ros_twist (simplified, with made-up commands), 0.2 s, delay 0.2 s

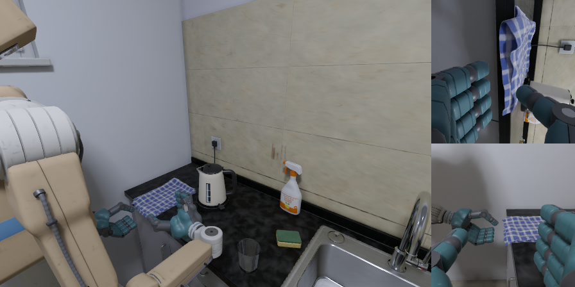R 393 -68 976, 18 98 -7, 98 -18 0, 109, tips 0 -69 181, 43 66 184, 14 66 184, -14 66 184, -43 66 184. L 390 243 807, 94 -14 -30, 30 -4 95, 40, tips 0 34 180, 43 -31 184, 14 -31 184, -14 -31 184, -43 -31 184. Camera -59 -652 1515, 76 55 -34, 58 -81 -3

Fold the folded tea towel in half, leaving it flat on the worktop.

right_twist: {linear: {x: 0.000, y: 0.000, z: 0.000}, angular: {x: 0.00, y: 0.00, z: 0.00}}
right_gripper: {position: 0.110}
right_thumb: {thumb_x: 0.000, thumb_y: 0.000, thumb_z: 0.000}
right_index: {index_x: 0.000, index_y: 0.000, index_z: 0.000}
right_middle: {middle_x: 0.000, middle_y: 0.000, middle_z: 0.000}
right_ring: {ring_x: 0.000, ring_y: 0.000, ring_z: 0.000}
right_little: {little_x: 0.000, little_y: 0.000, little_z: 0.000}
left_twist: {linear: {x: -0.002, y: 0.002, z: -0.008}, angular: {x: 0.00, y: -0.03, z: 0.00}}
left_gripper: {position: 0.040}
left_thumb: {thumb_x: 0.000, thumb_y: 0.000, thumb_z: 0.000}
left_index: {index_x: 0.000, index_y: 0.000, index_z: 0.000}
left_middle: {middle_x: 0.000, middle_y: 0.000, middle_z: 0.000}
left_ring: {ring_x: 0.000, ring_y: 0.000, ring_z: 0.000}
left_little: {little_x: 0.000, little_y: 0.000, little_z: 0.000}
